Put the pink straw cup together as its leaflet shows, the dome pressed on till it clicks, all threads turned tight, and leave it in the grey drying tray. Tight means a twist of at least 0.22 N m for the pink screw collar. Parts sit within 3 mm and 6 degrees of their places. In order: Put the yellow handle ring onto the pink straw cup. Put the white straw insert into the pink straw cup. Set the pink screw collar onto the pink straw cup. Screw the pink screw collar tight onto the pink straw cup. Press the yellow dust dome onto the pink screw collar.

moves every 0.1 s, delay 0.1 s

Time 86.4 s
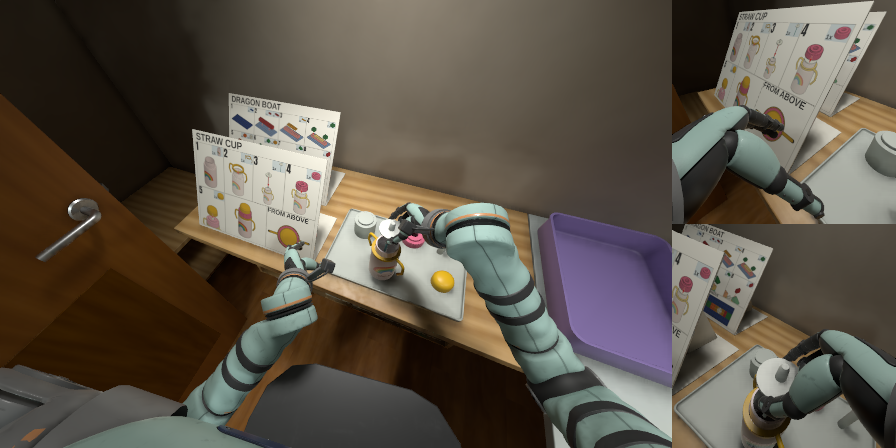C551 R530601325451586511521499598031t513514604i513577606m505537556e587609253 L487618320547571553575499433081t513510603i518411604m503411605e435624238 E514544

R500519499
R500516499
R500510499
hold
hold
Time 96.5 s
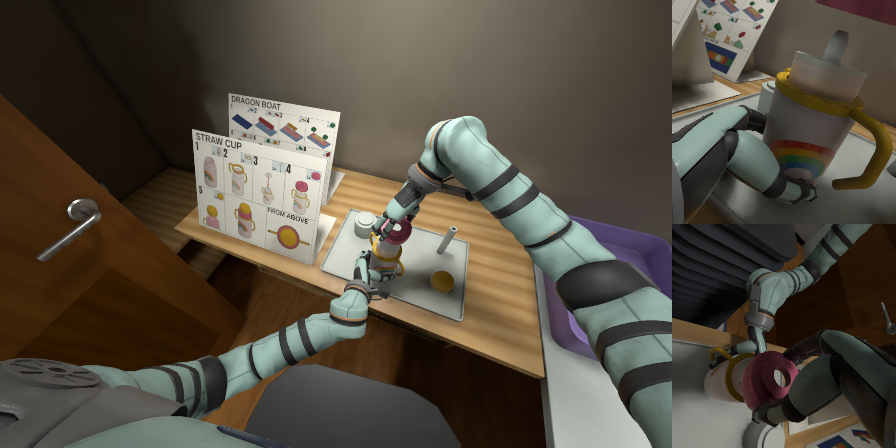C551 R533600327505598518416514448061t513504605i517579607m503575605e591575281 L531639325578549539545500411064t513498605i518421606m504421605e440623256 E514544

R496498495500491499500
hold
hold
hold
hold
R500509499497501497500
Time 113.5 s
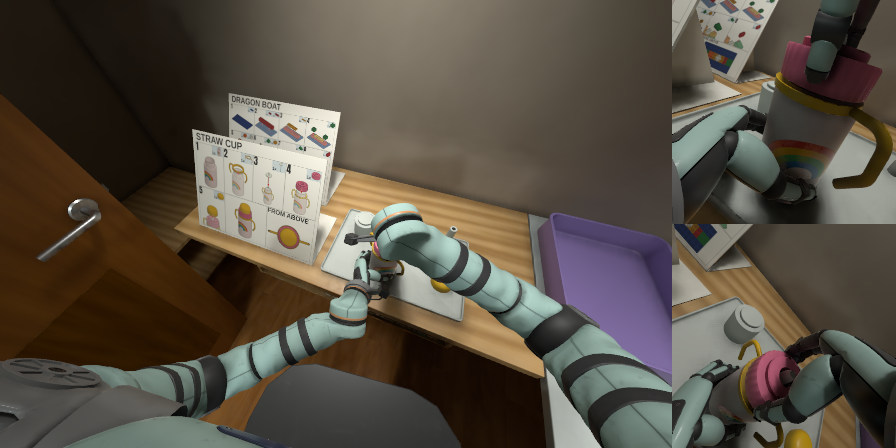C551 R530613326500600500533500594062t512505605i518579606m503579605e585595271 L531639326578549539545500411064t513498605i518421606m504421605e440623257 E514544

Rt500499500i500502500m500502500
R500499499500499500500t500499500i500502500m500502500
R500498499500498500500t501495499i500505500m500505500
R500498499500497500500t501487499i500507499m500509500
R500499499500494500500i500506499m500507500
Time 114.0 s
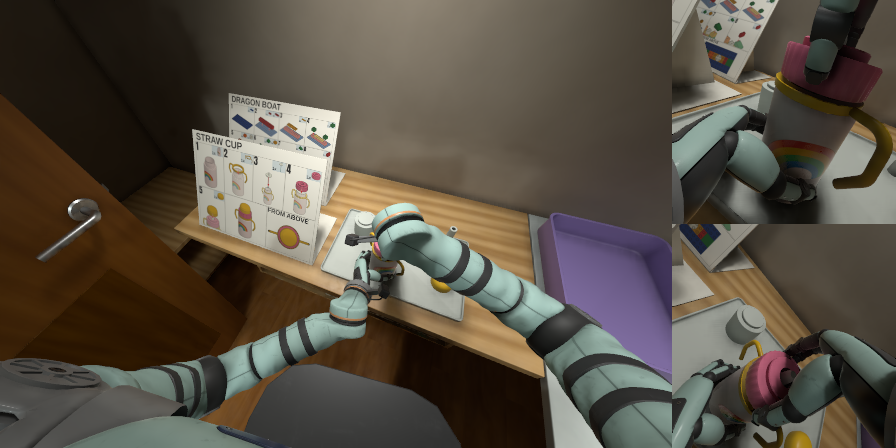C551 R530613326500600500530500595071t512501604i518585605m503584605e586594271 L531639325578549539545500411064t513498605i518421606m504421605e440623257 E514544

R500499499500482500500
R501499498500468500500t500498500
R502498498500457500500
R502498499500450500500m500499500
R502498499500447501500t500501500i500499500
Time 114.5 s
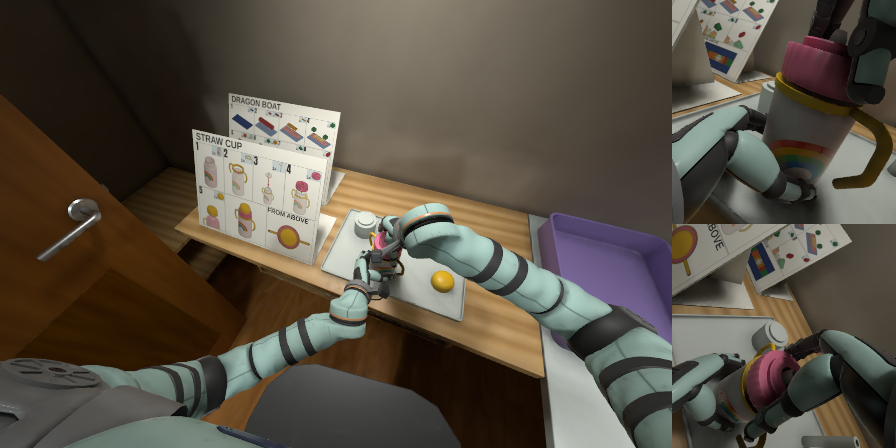C551 R531613325501600499477501597081t513490603i518589604m503589605e597589269 L531639325578549539545500411064t513498605i518421606m504421605e440623257 E514544

R502498499500447502500
R502497500500447501500e508489501
R502497501500447501500
R501498501499447501500
R501498501499447501500e480490522
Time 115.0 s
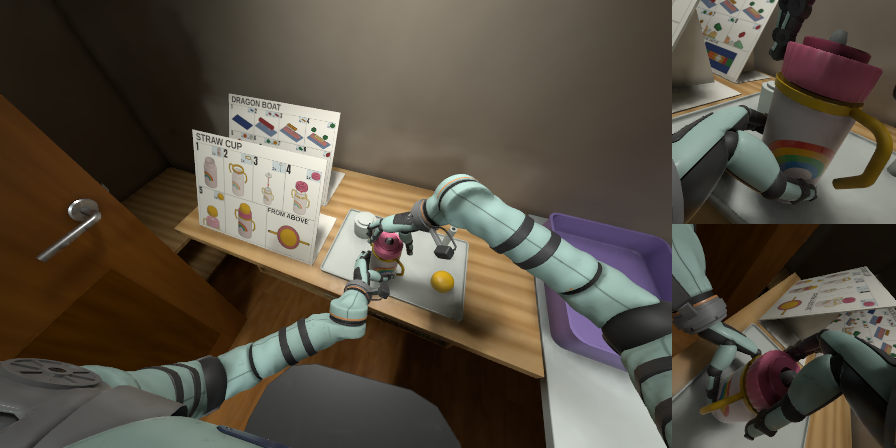C551 R532613325501600500405501533081t513491603i517586605m503588605e605582268 L531639325578549539545500411064t513498605i518421606m504421605e440623257 E514544

R500498501499447501500
R500498501500448500500i501503499
R500498501500455500500
R499498500500464500500i501503499
R500498500500479499500
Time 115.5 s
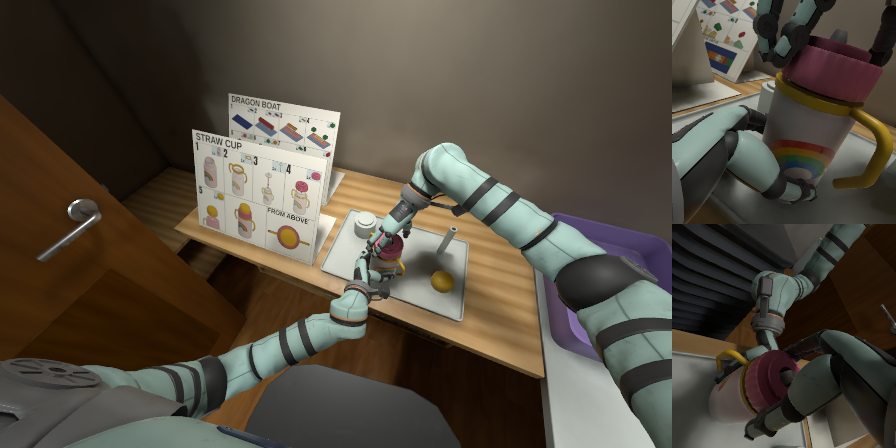C551 R532613326500600500417500444081t513491603i518587605m503588605e592575281 L531639325578549539545500411064t513498605i518421606m504421605e440623256 E514544

Ri500501499
hold
hold
R500499499t500509501i500501500m500495500
hold
Rm500495500
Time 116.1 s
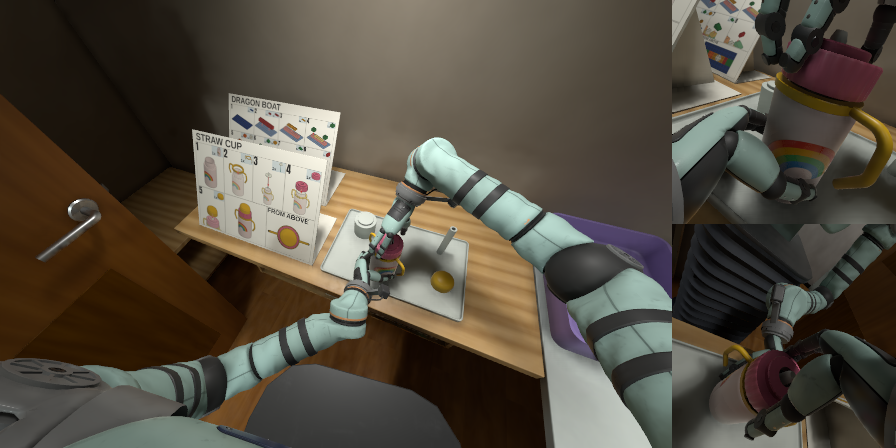C551 R532613326500600500425500434081t513492604i518585605m503588605e587572284 L531639325578549539545500411064t513498605i518421606m504421605e440623257 E514544

Rt500506500m500495500
Rt500505500i500501500m500495500
Rt500505500m500495500
Rt500506500m500495500
Rt500502500m500499500
Rt500516499i499491502m501495500
Rt501530496i499481503m501489500
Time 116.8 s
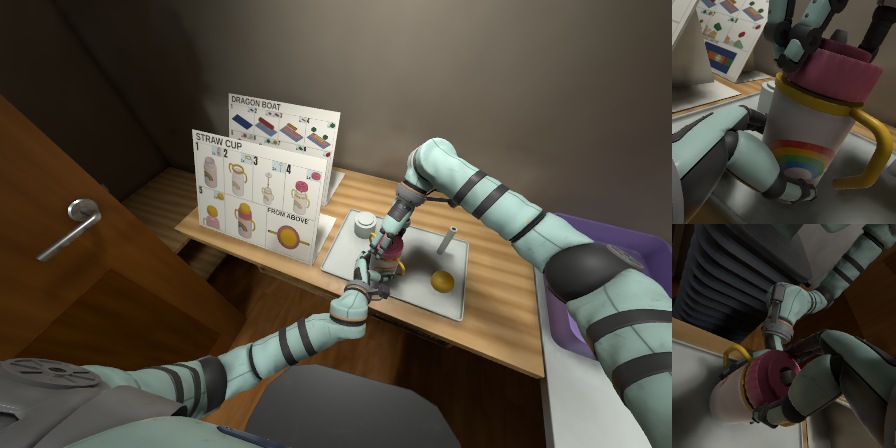C551 R532613326501600500424500435067t513504604i518586605m503580605e587572284 L531639325578549539545500411064t513498605i518421606m504421605e440623257 E514544

Rt503540491i499475503m501485499
Rt503540490i499477502m500486499
R500500499500508500500i499479502
R500500499500524500500
R500501498501538500500
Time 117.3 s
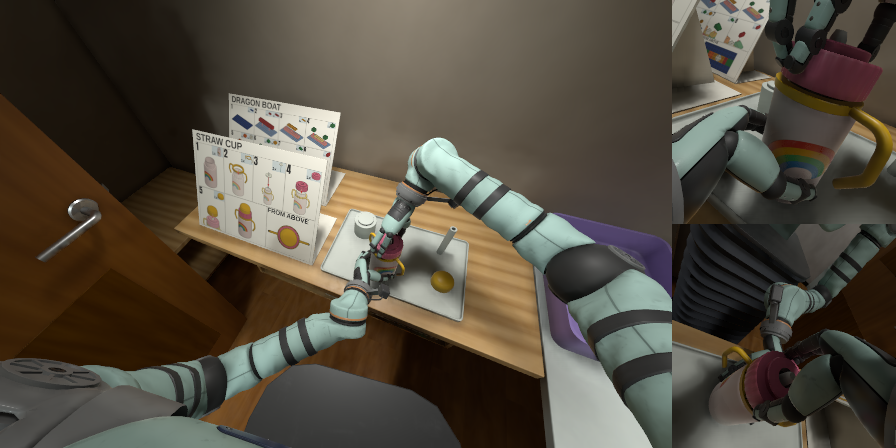C551 R532613326500600500421500438062t513505605i518581607m503578605e589573283 L531639325578549539545500411064t513498605i518421606m504421605e440623257 E514544

R500501498501548500500
R499501498501553500500e529517473
R499501498501554500500
R499501499501545500500
R499500499500530500500
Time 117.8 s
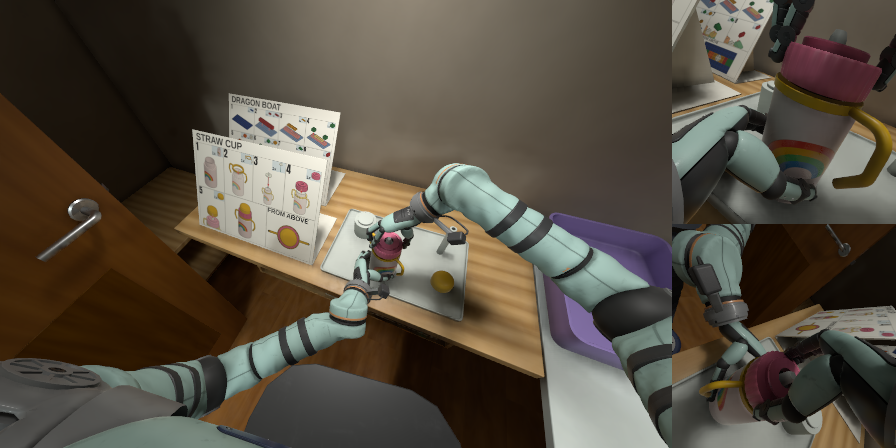C551 R532613326500600500402500521062t513506605i518581607m503578605e604580271 L531639326578549539545500411064t513498605i518421606m504421605e440623257 E514544

R499500499500520500500e503506494
R499500500501517500500
R499500499500516499500
R499500499500516499500
R499500500500515499500
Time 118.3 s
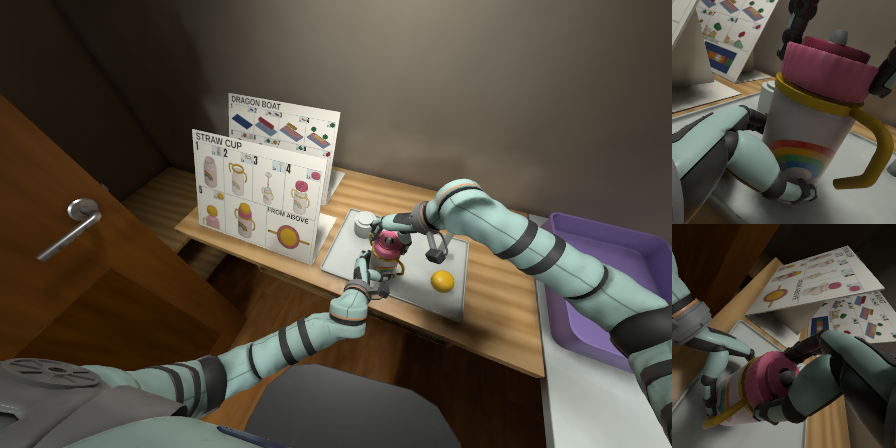C551 R531613325500600500420500560061t513506605i518581607m503578606e607582268 L531638326578549539545500411064t513498605i518421606m504421605e440623257 E514544

R500500499500512500500
R500499499500498500500 L500499500
hold
hold
L499499499
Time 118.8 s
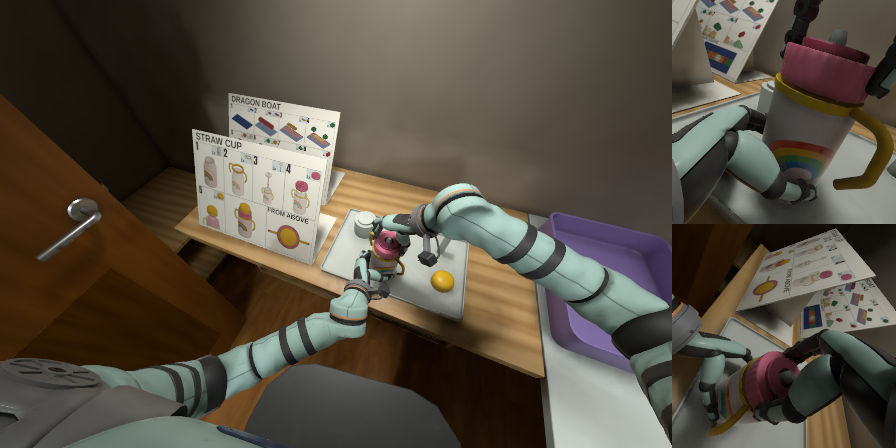C551 R531613325499600500426499567061t513506605i518581607m503578606e607582267 L531638326578549539545500411064t513498605i518421606m504421605e440623257 E514544

R499499499i499481502
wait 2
R499499500500502499500
R499499499500511499500
R499500499500522499500
R498500499501526499500
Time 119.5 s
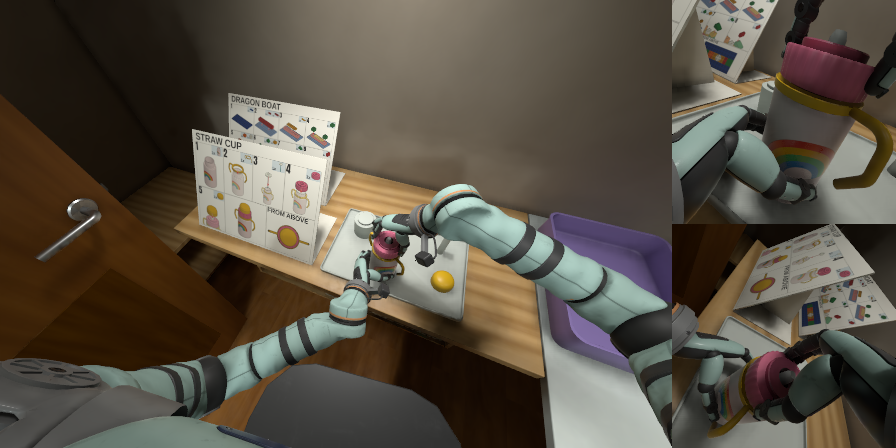C551 R531613325500600500431500572061t513506605i518580607m503579606e606582267 L530638325578549539545500411064t513498605i518421606m504421605e440623257 E514544

R498500500501526499500
R498500500500525500500
R499500500500525500500e486509505
R499499500500525499500
R499499499500525499500
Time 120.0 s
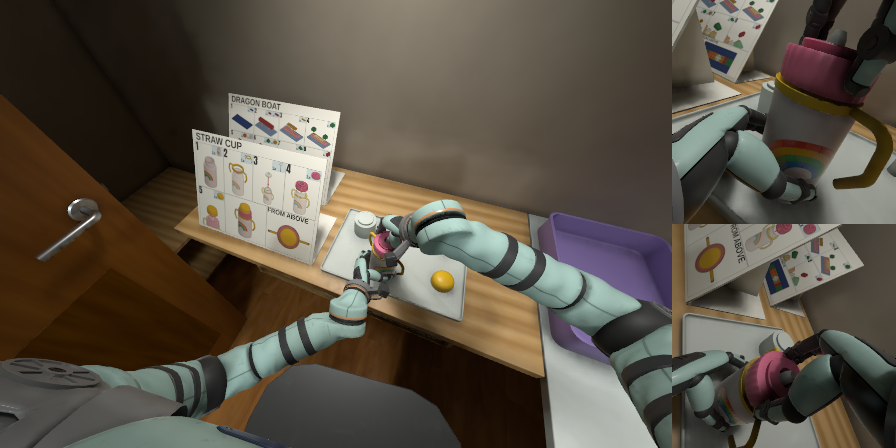C551 R531613325500600500473499596061t513506605i518580607m503579606e602585269 L530638326578549539545500411064t513498605i518421606m504421605e440623257 E514544

R499500500500525499500
R498499500500525499500
R498499499500525500500
R499499500500523500500
R499499500500514499500
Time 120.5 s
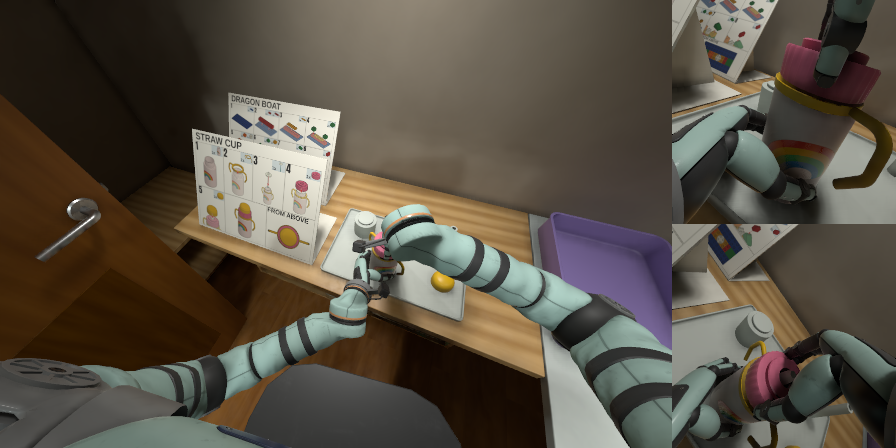C551 R530613325500600501520499598061t513506605i518580607m503579606e592589273 L531638325578549539545500411064t513498605i518421606m504421605e440623257 E514544

R499499499500505499500
R500499499
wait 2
Rt506539490i498482501m501485498
R500499499t503521498i499491502m501493500
R500499499499499500500t499500500i500499500m499500500
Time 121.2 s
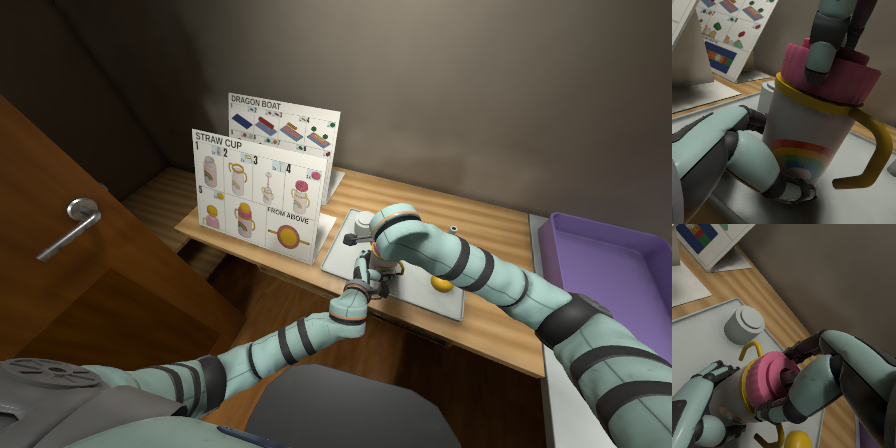C551 R530613326500600501532499595062t512506605i518581607m503579606e588590274 L531638325578549539545500410064t513498605i518421606m504421605e440623257 E514544

Rt500499500i500501500m500501500
R500500499500499500500t500499500m500502500
R500499499500499500500t500500499m500503500
Rt500499500m500503500
R500499499500498500500t500492499i500503499m500508500
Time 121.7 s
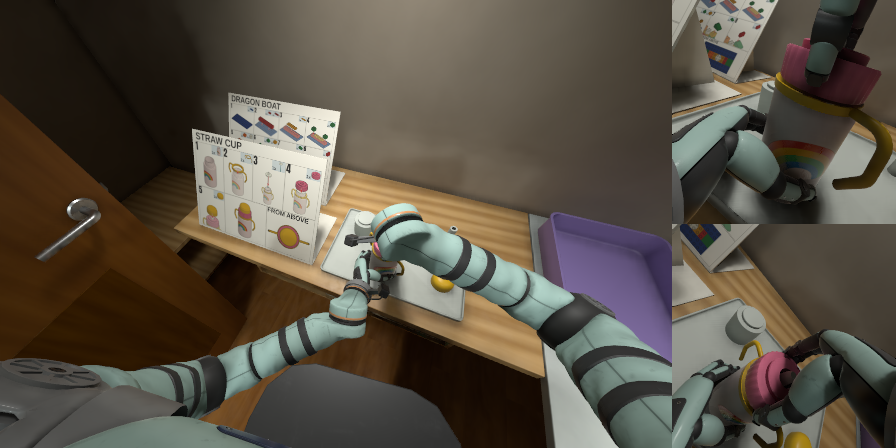C551 R530613326500600500530500595067t512502604i518582606m503581606e588590274 L531638325578549539545500411064t513498605i518421606m504421605e440623257 E514544

R500499499500497500500t501484498i500505498
R500499498500489500500t501488499i500507498
R500499498499476500500t501494499i500508497m501503499
R501499499499463500500t501501500i500508497m501500499
R501498499500454501500t500502501i500503499m500499500
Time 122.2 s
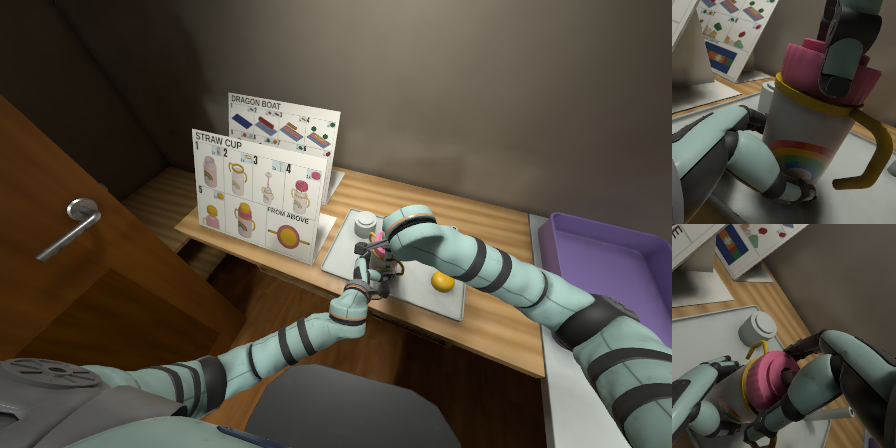C551 R530613325501600499504501600081t512489603i518588605m503589605e593588272 L531638325578549539545500411064t513498605i518421606m504421605e440623257 E514544

R502498498500449501500i500501500
R502498499500448501500m500499500
R501497500500452501500
R501497500500458501500
R501498500500471501500
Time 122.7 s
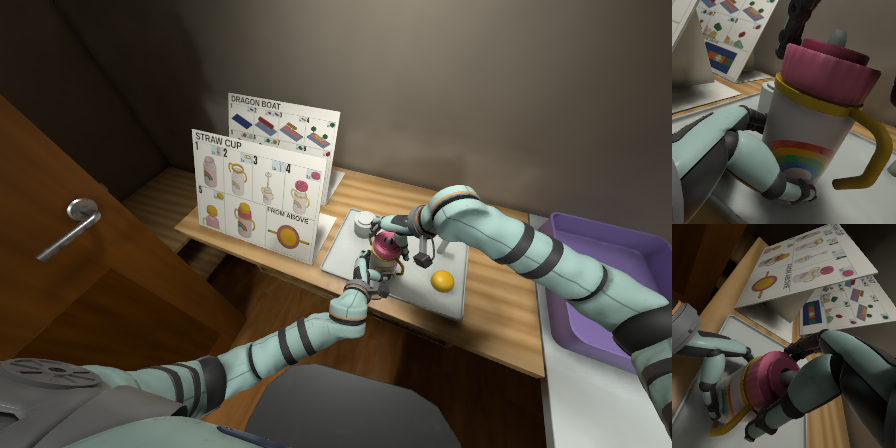C551 R531613325502600500423501564081t512491604i518589604m504588605e607581268 L530638325578549539545500411064t513498605i518421606m504421605e440623257 E514544

R500498500500487501500
R499498500
hold
Ri500498500
Rt500508501i500493501m500495500
Ri500492501
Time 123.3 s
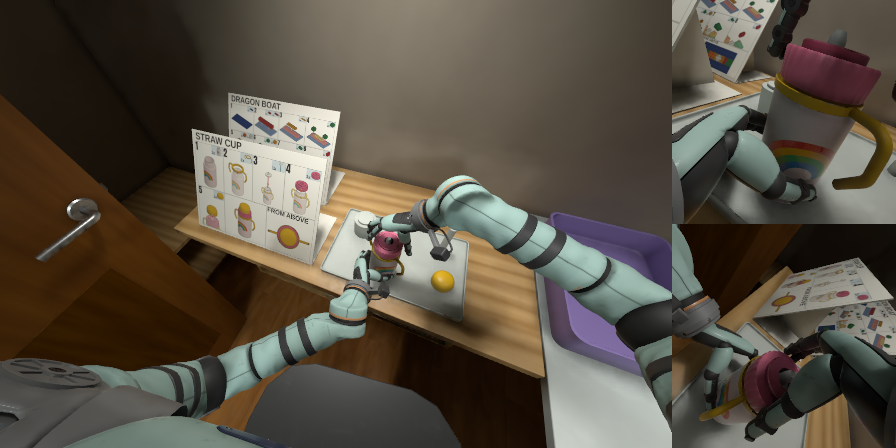C551 R531613325501600500413500549081t512491604i518589604m504588605e607579269 L530638325578549539545500411064t513498605i518421606m504421605e440623256 E514544

Ri500493501m500495500
Rt500504500i500494500m500495500
Rt500504500i500495500m500495500
Rt500504500i500501500m500495500
Rt500504500i500501500m500495500
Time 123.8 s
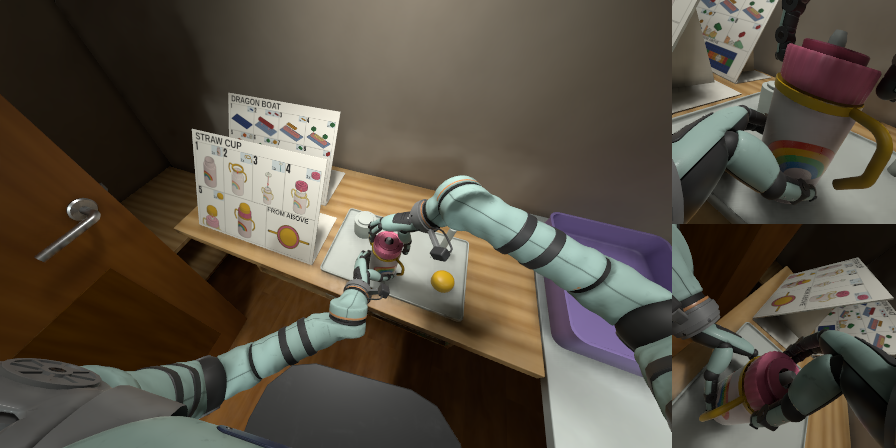C551 R531613325500600500413500549066t512501605i518579605m504580605e607579269 L530638325578549539545500411064t513498605i518421606m504421605e440623256 E514544

Rt500504500m499500500
Rt501500500i500499500m500499500
Rt501514500i500490501m500494500
Rt502529497i499480500m500488499
Rt502539493i499473499m500485499
R500499499500505500500
R499499499500514500500t502538491i499473497m501484498
R499499499500521500500t504538491e499506497
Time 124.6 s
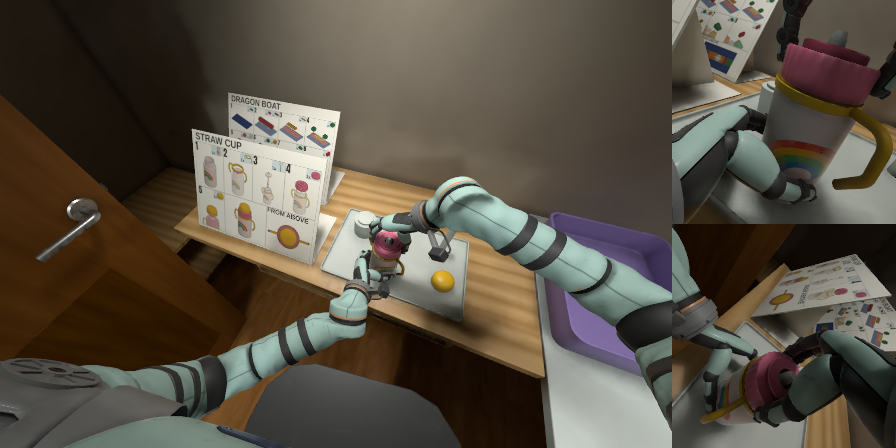C551 R531613325500600500416500554061t511505605i519577606m503578605e607579269 L531638325578549539545500411064t513498605i518421606m504421605e440623257 E514544

R499499499500523500500i498474497
R499499499500523500500
R499499499500523500500t510539492
R500498499500494500500 L500499499500500500500
Rt516539492i497476498m498484498 Lt504465495
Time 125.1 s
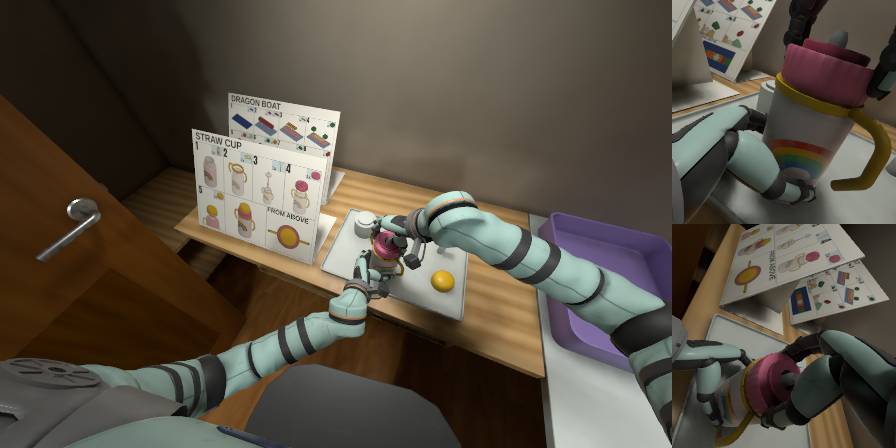C551 R530613325500600500439500580060t504505604i520576606m505578605e606581268 L531638325579549538544500410064t512498604i518421606m504421605e440622257 E514544

hold
L499499500
R499499499
Rt507527497i498484500m500490500
Rt501506500i499496500m500498500
Rt500499500i500501500m500501500
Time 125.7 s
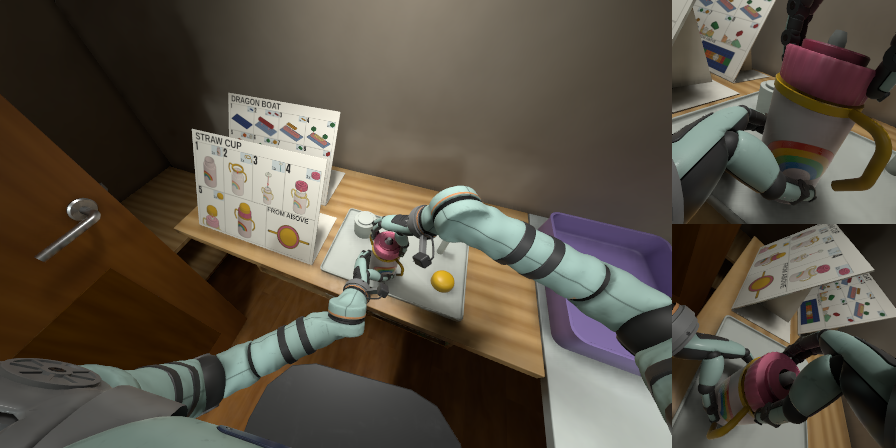C551 R531613325500600500430500572061t510504605i519577606m504578605e607580268 L531638325579549538543500410064t512498604i518421606m504421605e439622257 E514544

Rt500498500i500501500m500501500
Rt501498500i500501500m500501500
R500498499t501498500i500502500m500502500
Rt502492500i500507500m500506500
Rt502488499i499508500m500512500
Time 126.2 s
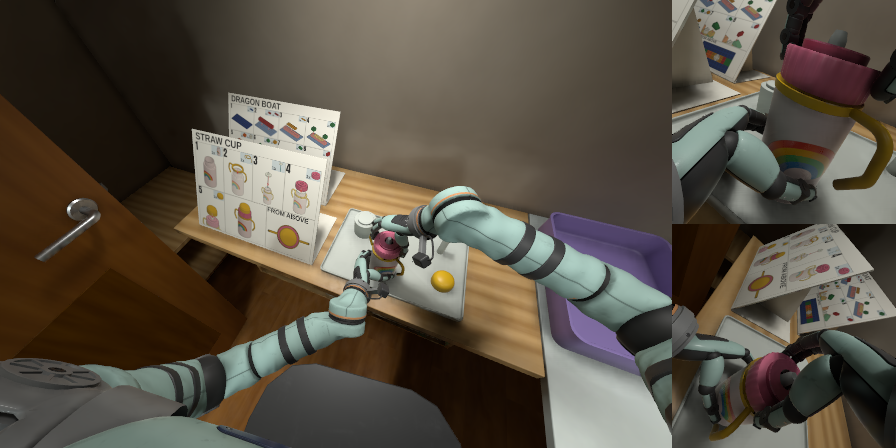C551 R531613325500600500431500572068t510500604i519580605m504581605e607580268 L531638325578549538544500410064t513498605i518421606m504421605e439622257 E514544

Ri499508499m500509500
Rt502495499m500504500
R499494500t501502501i499498501m500496500
R499481501t501503501
R503472500500502501500e504488504
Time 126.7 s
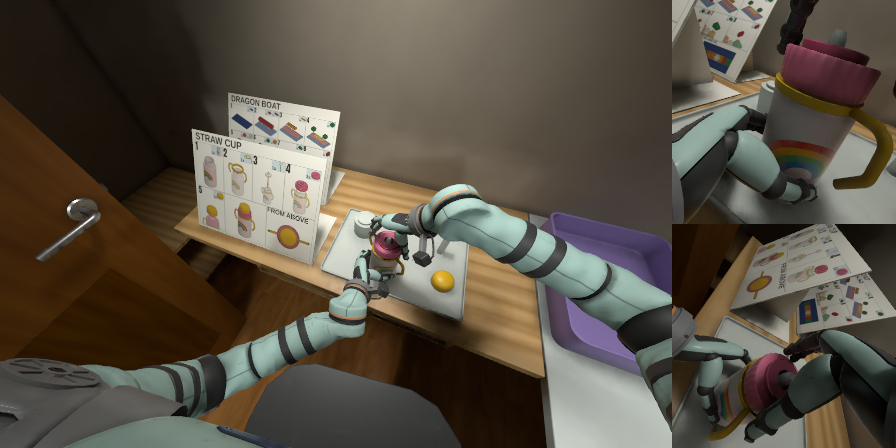C551 R531611325500600500431500572081t512491604i518588605m504588605e607579268 L530638325578549538544500410064t513498605i518421606m504421605e439622257 E514544

R514475496499510505500
R525484492499517508500
R532498489499521511500
R534509487499523512500
R534514487499524512500 L500499499
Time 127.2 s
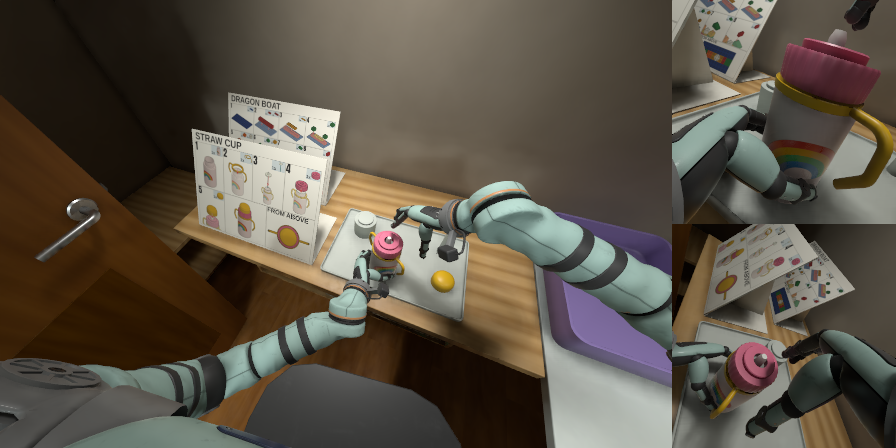C551 R542604322486599500453493588080t513493604i518584606m504586605e616577261 L530638325578549538544500410064t513498605i518421606m504421605e439622257 E514544

R534514487498524511500
R534514486498524511500
R533514486499524512500
R533514487499524512500
R533514487499524511500e502513458
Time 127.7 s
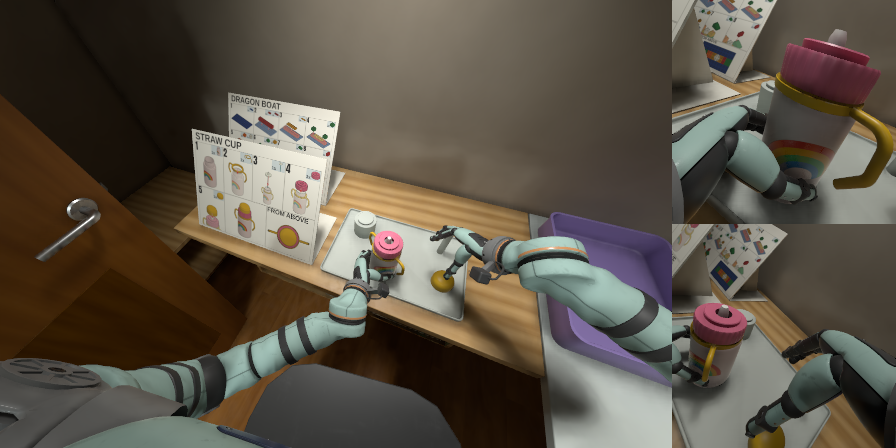C551 R560612315465593509500490600080t513493604i518584606m504586605e625583236 L530638325578549538544500410064t513498605i518421606m504421605e439622257 E514544

R533514486499524511500
R531516487499524511500
R527521489498523511500
R520524492499520509500
R508523498499512505500
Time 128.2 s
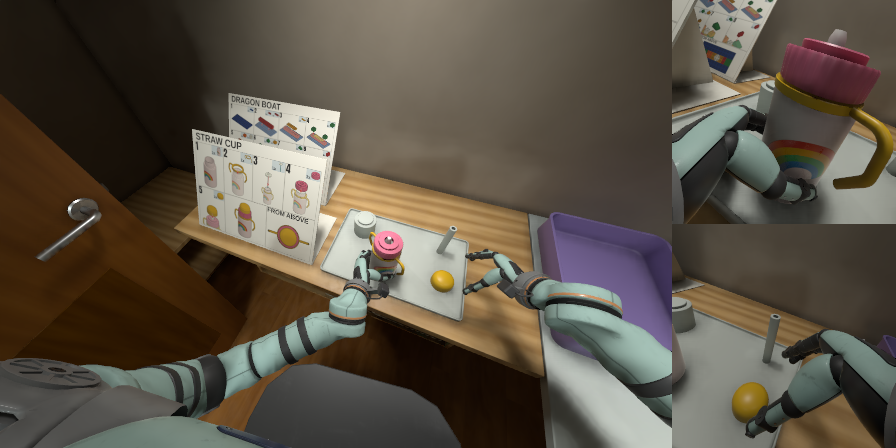C551 R577622310453585525544498590080t513493604i518584606m504586605e625590215 L530638326578549538544500410064t513498605i517421606m504421605e439623257 E514544

R499519502500505502500
R497510502500502500500 L499500500
hold
hold
hold
hold
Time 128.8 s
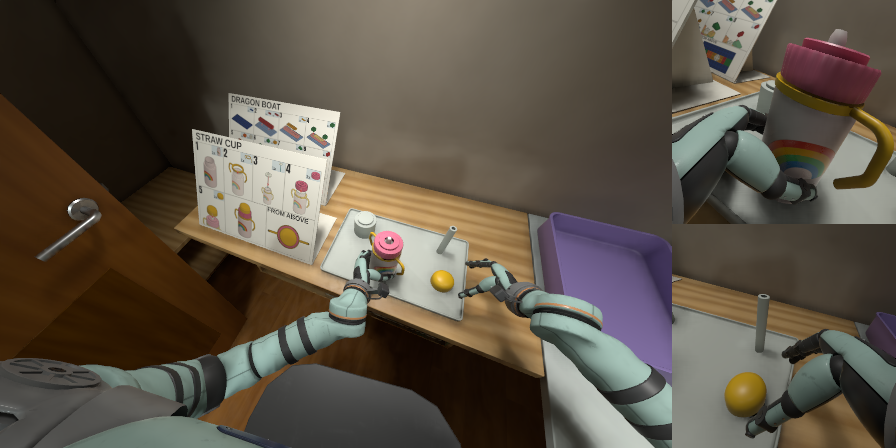C551 R578629310452583528551500586080t513493604i518584606m504586605e620596211 L531638326578549539544500410064t513498605i518421606m504421605e439623257 E514544

hold
R498498500
hold
R499498500
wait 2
R493507503t500503500i500500499m500497500
R487516506t500506501i500501500m500499500
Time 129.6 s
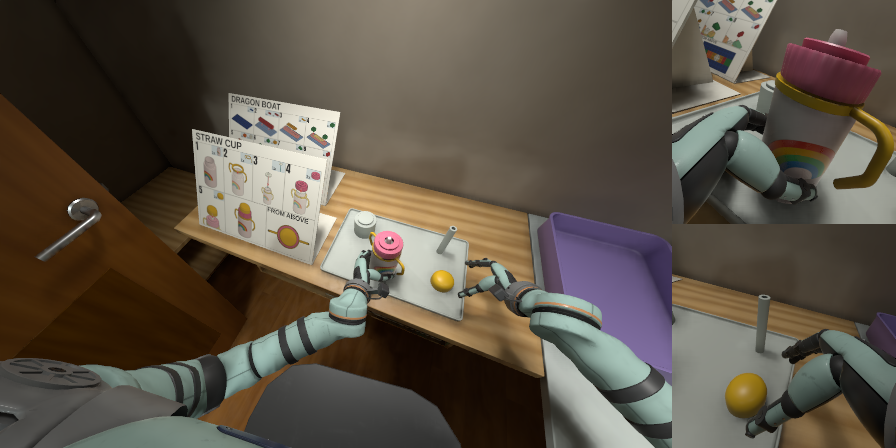C551 R578629311452583528551500586080t513493604i518584606m504586605e620596211 L531638326578549539544500410064t513498605i518421606m504421605e439623257 E514544

R484519507t500518502i500493501m500495500
R485518507t500501500i500500499m500498500
R487515507500501500500t500509501i500498501m500496500
R489513505t500492499i500508498m500501500
R493507502t500499500i500506499m500499500
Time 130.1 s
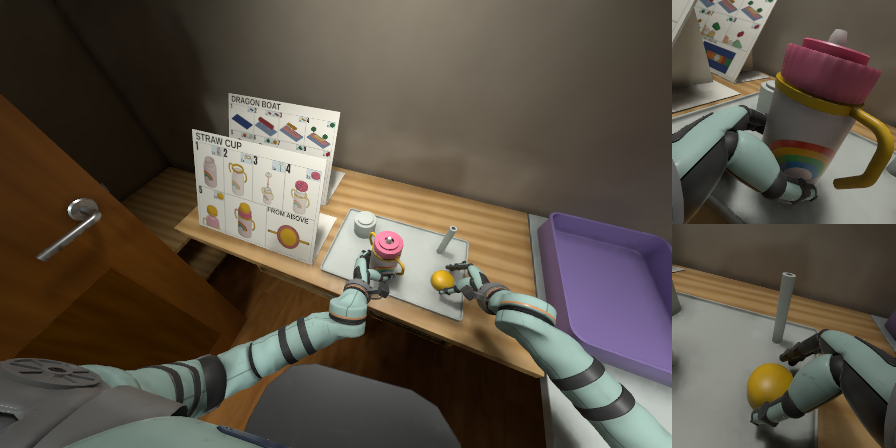C551 R570639315452583528552500586065t513503606i517579607m504581605e612605215 L531638326578549539544500410064t513498605i518421606m504421605e439622257 E514544

Rt500493499i500503499m500501500
Ri500500499
Rt500496499i500500499
Rt500500499i500504499m500498500
Rt500503500i500503499m500495500
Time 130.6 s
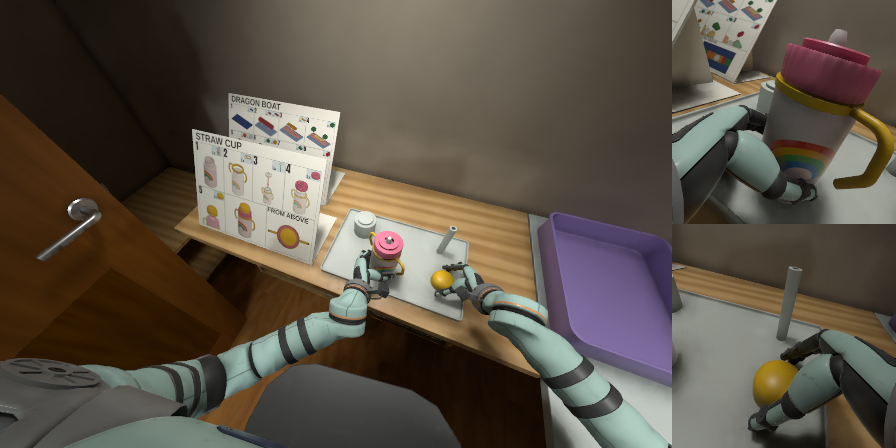C551 R569641315452583529552500585072t512497605i517580607m504582605e610606215 L531638326578549539544500410064t513498605i518421606m504421605e439623257 E514544

Rt500504500
Rt500505500i500501499m500495500
Rm500495500
Rt500504500m500495500
Rt500504500i501508498m500495500
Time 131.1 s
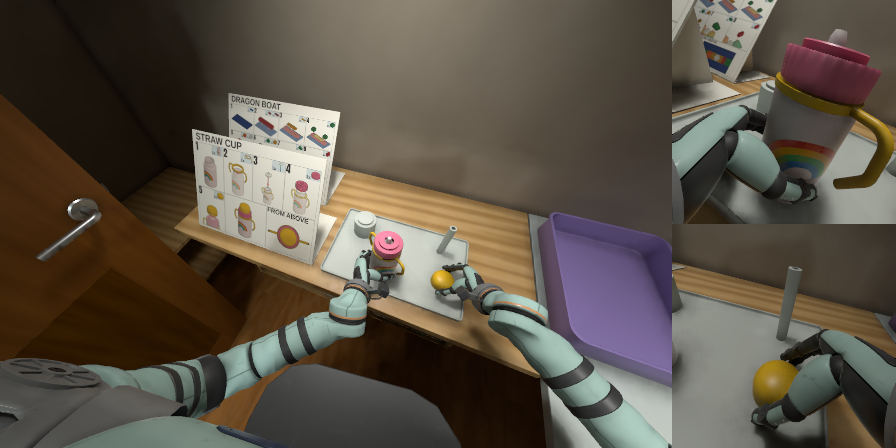C551 R569641315452583529552500585062t513503605i517579607m504575605e611606215 L531638326578549539544500410064t513498605i518421606m504421605e439622257 E514544

Rt500504500m500495500
Rt500504500m500495500
Rt500504500i500503499m500495500
Rt500507500i500496501m500498499
Rt501522497i499485503m500493498
Rt502535492i499476503m500489497
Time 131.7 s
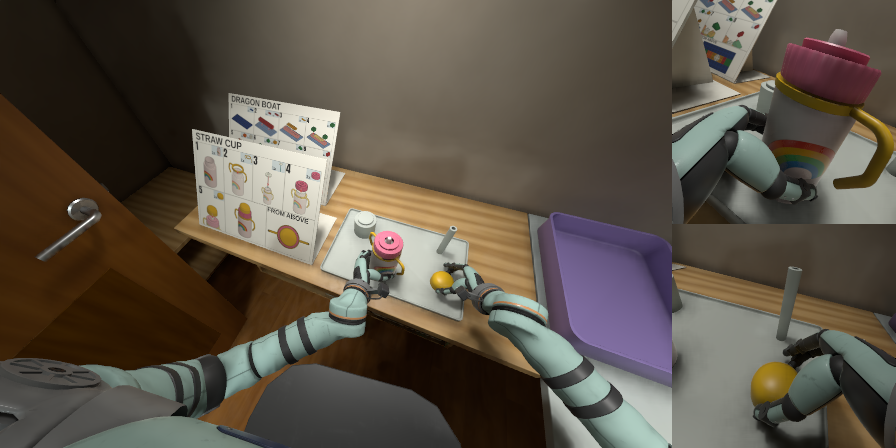C551 R569641315452583529552500585060t513506605i518586605m504570606e611606215 L531638326578549539544500410064t513498605i518421606m504421605e439623257 E514544

Rt502535491i499477502m500485497 Lt501465495i500525499
R499496500t502533490i500481499m500477495
R500481500i500481498m501476495
R498465500501499500500t501533489i500482497
R487455504502494499500i499485498e512488517
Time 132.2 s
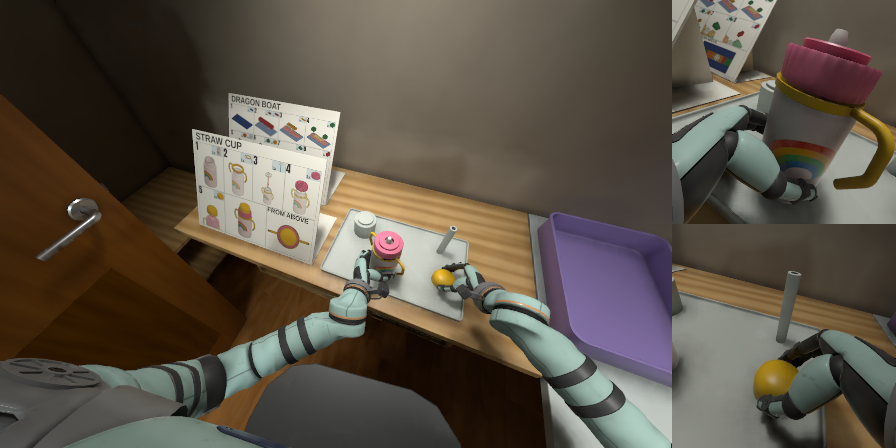C551 R569637315452583529552500585044t514514604i518570608m503571605e611606216 L531639326578549539544500410064t513498605i519421606m504421605e439622257 E514544

R475452507504489499500e511487527
R467453510505485498500e507488533
R462455511506483498500e503489538
R461457512506483498500e501488539
R464461510506484498500
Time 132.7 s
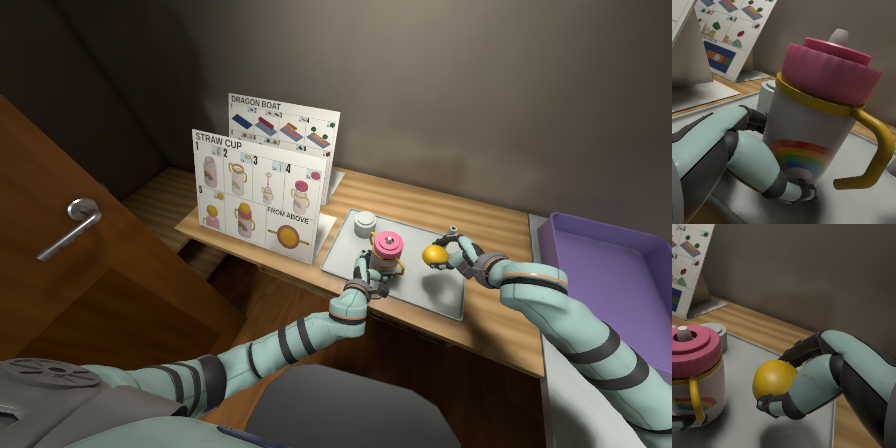C551 R556613319449583525533492594044t514514605i517570607m503570605e616599230 L531638326578549539544500410064t513498605i519421606m504421605e439623257 E514544

R472468508505487499500
R480478505503491500500
R489488503502495500500
R496495501t500534488i500485498
R499498499
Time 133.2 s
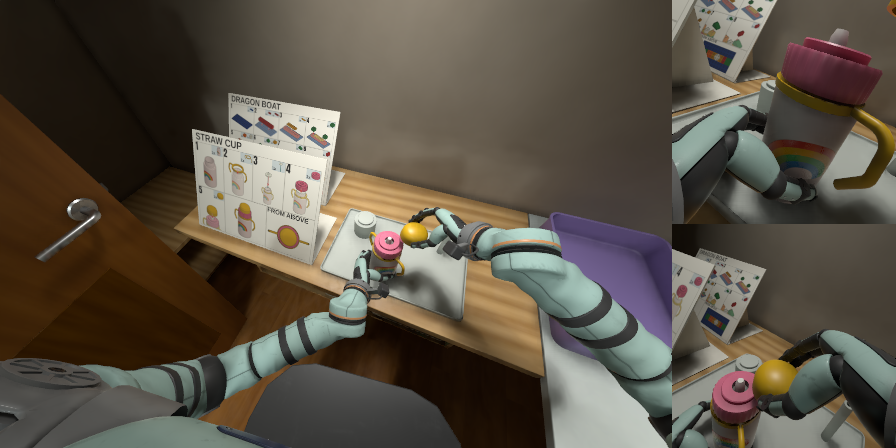C551 R543599323447582520513484598044t514514605i517570607m503570605e614594244 L531639326578549538544500410064t513498605i519421606m504421605e440622257 E514544

hold
hold
hold
R490499500499500499500
R481500501499500497500
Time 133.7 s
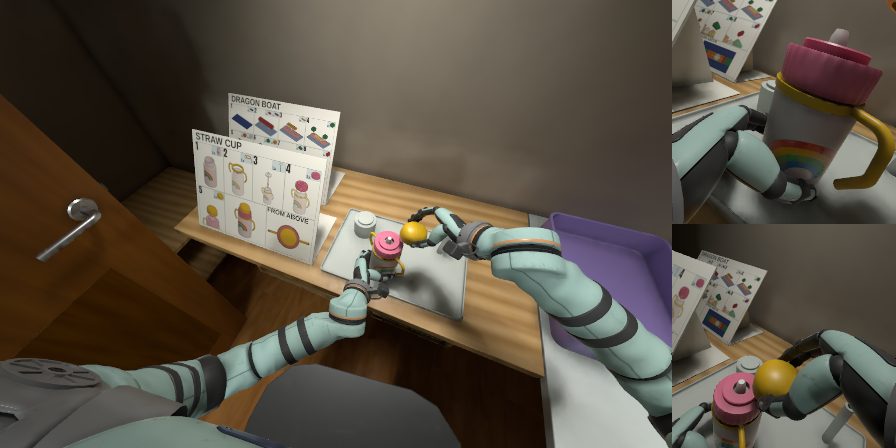C551 R543599323446582520512484598044t513514604i518570607m504570606e614594244 L531639326578549538544500410064t513498605i519421606m504421605e439622257 E514544

R477503501
R478505501
R483506500t500533489
R489506500
R494507500
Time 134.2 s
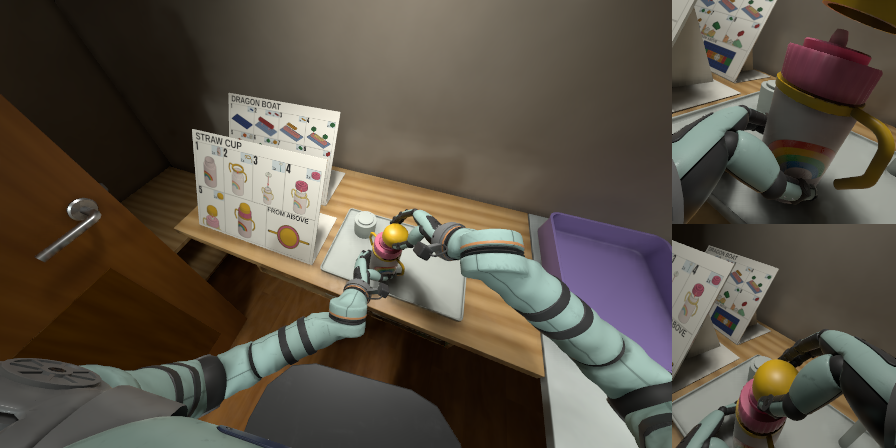C551 R532602324449584519512485598045t513513604i518570607m504571606e606599250 L531639325578549538544500410064t513498605i519421606m504421605e440623257 E514544

R498507499
R500505500
R500503502 Lt502465495i498525499
R500501504
R500499505499501500500
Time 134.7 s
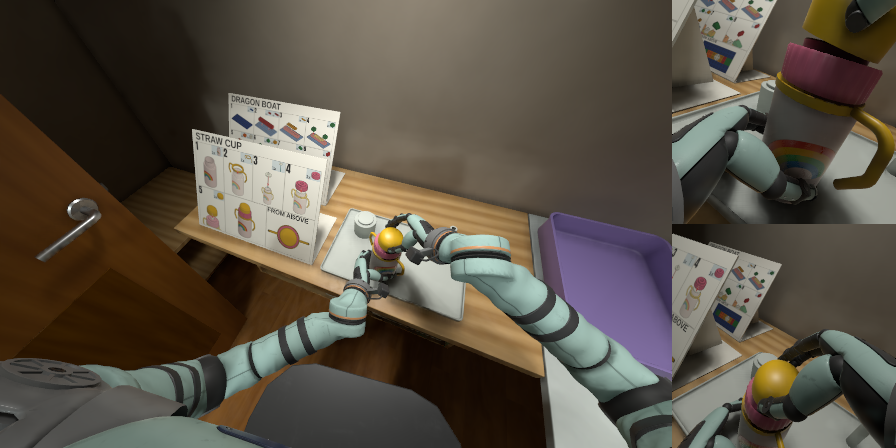C551 R531605324449584519512485598047t512512604i518571607m504571606e605600250 L531639326578549538544500410064t513498605i519421606m504421605e440622257 E514544

R500499503496501500500
R500500502493500501500t502537488i499486499
R500501501491500501500
R500502500490500501500
hold
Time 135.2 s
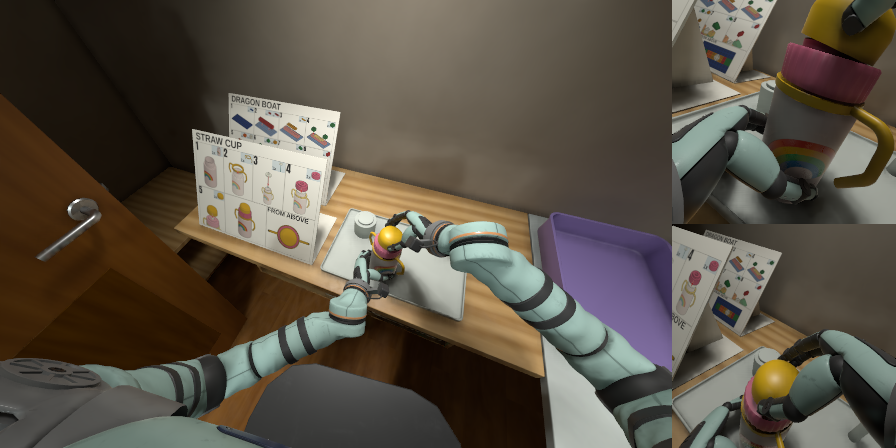C551 R531606326448584511513494599048t512511604i518571607m504571606e605598253 L531638326578549538544500410064t514498605i518421606m504421605e440622257 E514544

R499501499498500500500
R499500498
hold
hold
R500503499
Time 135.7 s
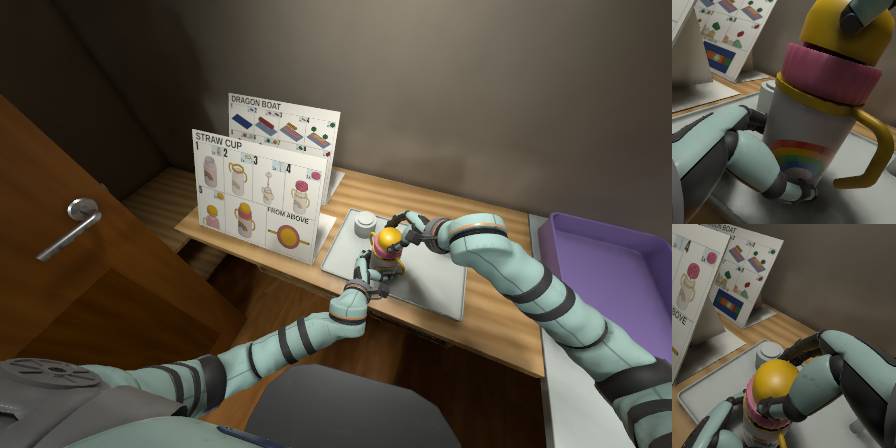C551 R531607326447585507513500599048t513511604i518571607m504572606e605597255 L531638326578549539544500410064t513498605i518421606m504421605e440623257 E514544

R500506499
R500508498
R500510499
R499510499t503537488i498483498m499480496
R500510499
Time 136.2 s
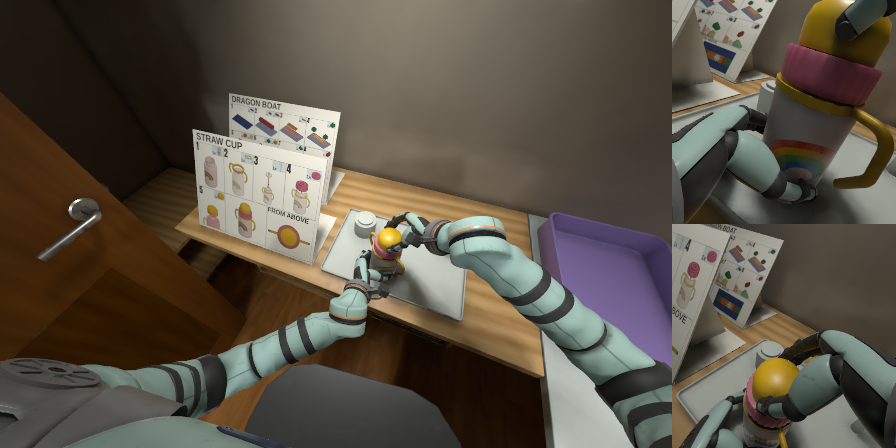C551 R532608326447584507512499599048t514512604i519571607m505572605e605598254 L531639326578549539544500410064t513498605i518421606m504421605e440623258 E514544

hold
hold
R499504499
R499499499
R499496500
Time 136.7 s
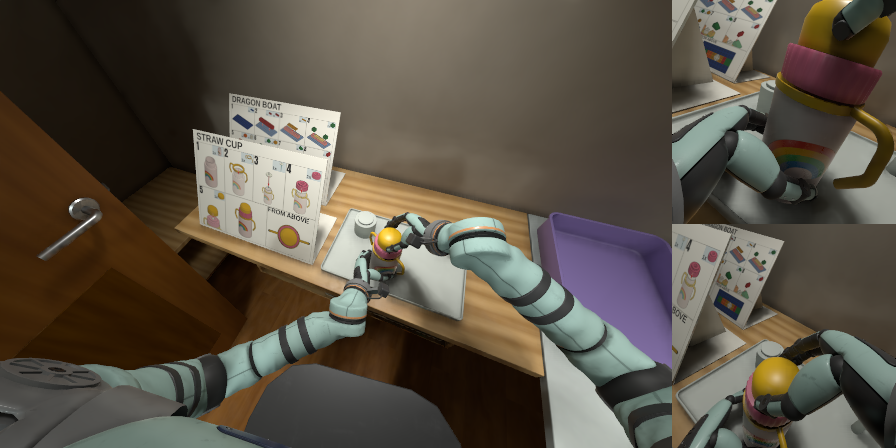C551 R532608326447585508512499599048t516512604i519572607m504572605e605598254 L531639326578549538544500410064t513498605i518421606m504421605e440623258 E514544

R499493499
R499493498
hold
hold
hold
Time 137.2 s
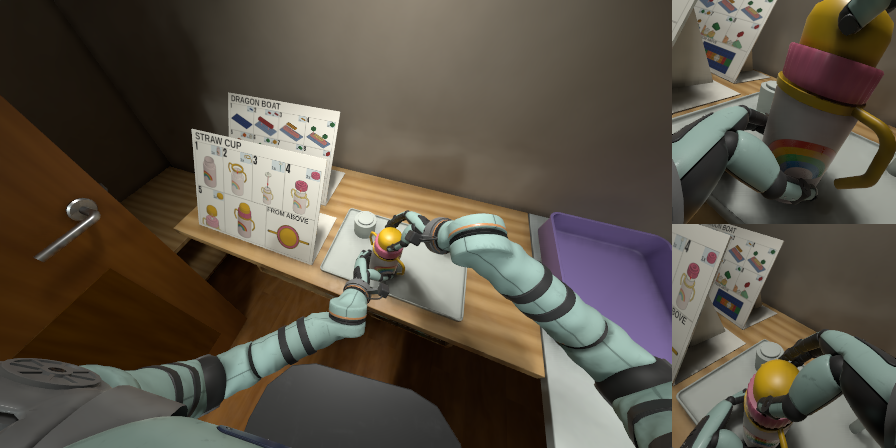C551 R531606325447585507513500599048t513512604i517572607m502573606e605597254 L530638325578549539544500410064t514498605i518422606m504421605e439622257 E514544

R499498499500500500500 L499498499500500500500
hold
hold
hold
Rt505536488m502479495 L499498499500500500500
hold
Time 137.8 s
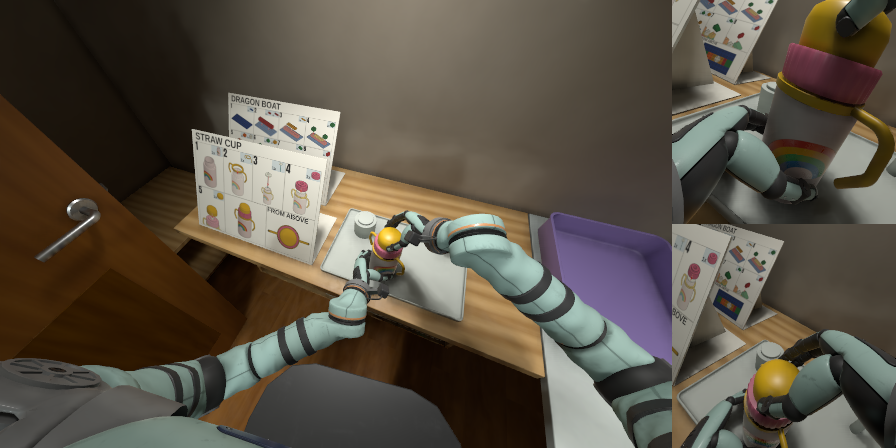C551 R531606325448585507513500599048t513512604i517572607m502572606e605597255 L530638325578549539544501410064t514498605i518421606m504421605e439623257 E514544

L500499499
hold
Rt503535489i499483499m501482496 Lt501466496i499523499m500512500
Rt501518497i500492500m501490499 Lt500483500i499511501m500506500
R499498499t500499500i500501500m500500501 Lt500501500i500500501m500499500
Rm500501500 Li500499500
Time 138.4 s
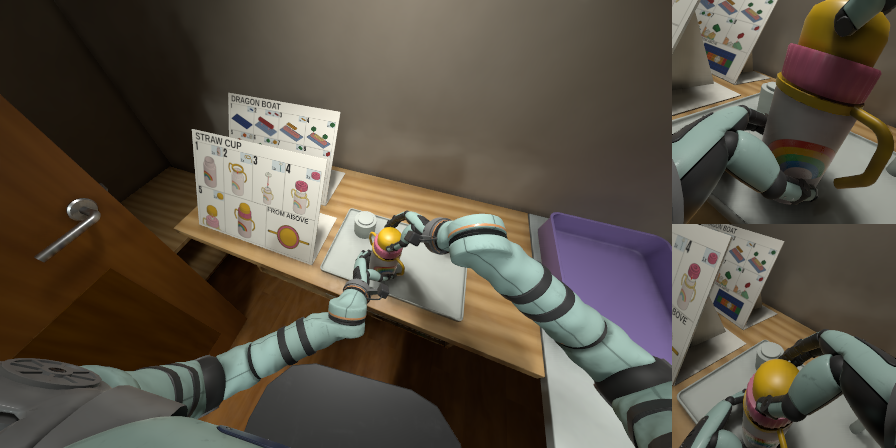C551 R531606325448585507513500599049t514511604i518572607m503573606e605597255 L530638325578549539544501410065t513499605i517421606m503421605e439623257 E514544

Rt500499500i500502500m500502500 Lt500501500i500498500m500498500
Rt500499500i500502501m500502500 Lt500501500i500498500m500498500
Rt501498500i500503501m500503500 Lt500502500i500497500m500496500
Rt500488499i500511498m500508499 Lt500509499i500493499m500492500
Rt499485499i500511497m501511499 Lt500510499i500493498m500492500
